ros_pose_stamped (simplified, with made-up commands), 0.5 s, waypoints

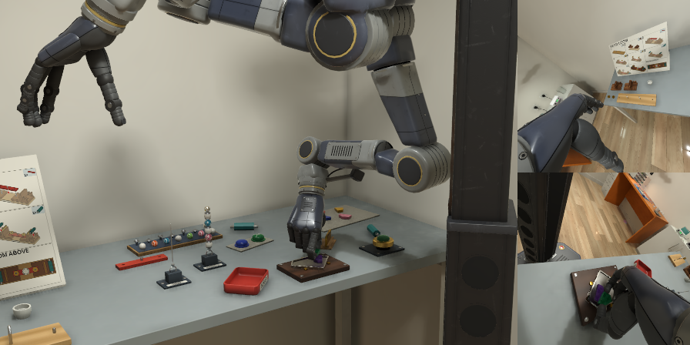R 229 -238 21, 0 -11 -99, 1 99 -11, 12, tips 17 28 106, 18 65 108, 6 45 64, -10 42 57, -22 41 52. L 423 397 440, 0 0 -100, -100 0 0, 96, tips 15 12 123, 21 -106 124, 4 -106 125, -13 -107 122, -28 -104 102. Base. Camera -77 1244 586, 27 -93 -24, -96 -27 -3
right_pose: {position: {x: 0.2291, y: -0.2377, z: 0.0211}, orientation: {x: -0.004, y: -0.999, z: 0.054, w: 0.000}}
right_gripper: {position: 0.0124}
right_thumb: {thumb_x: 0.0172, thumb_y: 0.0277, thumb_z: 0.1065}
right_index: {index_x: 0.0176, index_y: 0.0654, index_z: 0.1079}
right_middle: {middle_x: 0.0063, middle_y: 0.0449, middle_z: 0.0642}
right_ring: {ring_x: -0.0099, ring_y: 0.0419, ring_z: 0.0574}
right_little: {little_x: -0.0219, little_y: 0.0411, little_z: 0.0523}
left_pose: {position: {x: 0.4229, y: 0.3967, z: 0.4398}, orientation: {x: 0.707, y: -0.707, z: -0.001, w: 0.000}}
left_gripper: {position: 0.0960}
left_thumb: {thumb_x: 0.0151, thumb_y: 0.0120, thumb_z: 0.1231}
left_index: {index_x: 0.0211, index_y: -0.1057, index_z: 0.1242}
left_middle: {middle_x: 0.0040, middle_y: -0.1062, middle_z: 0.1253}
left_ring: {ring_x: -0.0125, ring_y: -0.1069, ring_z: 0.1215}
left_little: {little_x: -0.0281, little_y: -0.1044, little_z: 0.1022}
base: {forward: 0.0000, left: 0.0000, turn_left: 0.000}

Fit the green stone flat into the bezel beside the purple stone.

right_pose: {position: {x: 0.2286, y: -0.2378, z: 0.0156}, orientation: {x: -0.004, y: -0.999, z: 0.054, w: 0.000}}
right_gripper: {position: 0.0000}
right_thumb: {thumb_x: 0.0171, thumb_y: 0.0306, thumb_z: 0.1051}
right_index: {index_x: 0.0184, index_y: 0.0604, index_z: 0.1059}
right_middle: {middle_x: 0.0063, middle_y: 0.0449, middle_z: 0.0641}
right_ring: {ring_x: -0.0100, ring_y: 0.0412, ring_z: 0.0578}
right_little: {little_x: -0.0216, little_y: 0.0411, little_z: 0.0523}
left_pose: {position: {x: 0.4232, y: 0.3964, z: 0.4398}, orientation: {x: 0.707, y: -0.707, z: -0.001, w: 0.001}}
base: {forward: 0.0001, left: -0.0001, turn_left: 0.000}
